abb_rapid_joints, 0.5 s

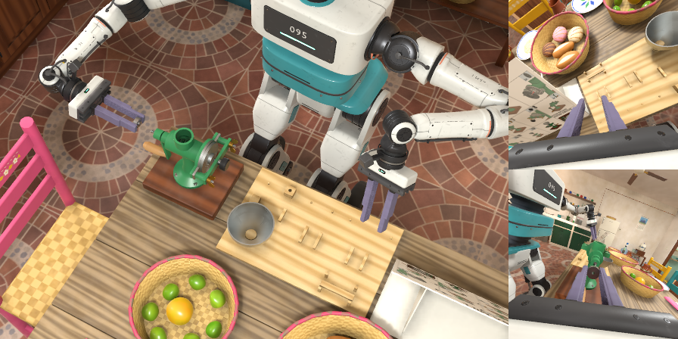R joints 56 54 -61 51 -24 101 -113, 480 -282 166, -10 99 -12, 97 12 18, 27. L joints 36 90 -26 139 -109 85 35, 397 375 174, 46 15 -87, -18 -95 -26, 41. Torso joints 315. Base. Camera 1127 525 1664, -41 -27 -87, -55 84 -1
T_ROB_R: MoveAbsJ [56.4,54.4,-60.8,51.2,-24.4,101.0,-113.4], vmax, fine, tool0;
T_ROB_R: g_MoveTo 27.2;
T_ROB_L: MoveAbsJ [36.4,90.0,-26.3,139.4,-109.3,85.2,35.4], vmax, fine, tool0;
T_ROB_L: g_MoveTo 40.6;
Set_torso [315.3];
Set_base [0.0,0.0,0.0];

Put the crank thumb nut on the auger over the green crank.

T_ROB_R: MoveAbsJ [57.0,52.7,-61.0,48.3,-24.6,102.4,-112.9], vmax, fine, tool0;
T_ROB_R: g_MoveTo 0.0;
